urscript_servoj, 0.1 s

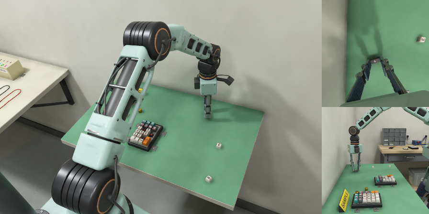R joints -9 57 -11 74 12 50 54, 640 21 38, 1 -1 -100, -86 -52 0, 34. Torso joints 430. Base. Camera -106 -338 847, 57 46 -69, 55 -83 -10
servoj([-0.1523, 0.9883, -0.1939, 1.2911, 0.2034, 0.8726, 0.9430])
rq_move(192)
set_torso([0.430])
set_base([0.000, 0.000, 0.0000])

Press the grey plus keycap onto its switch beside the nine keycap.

servoj([-0.1985, 0.8978, -0.2053, 1.4333, 0.2162, 0.8191, 0.9963])
rq_move(197)
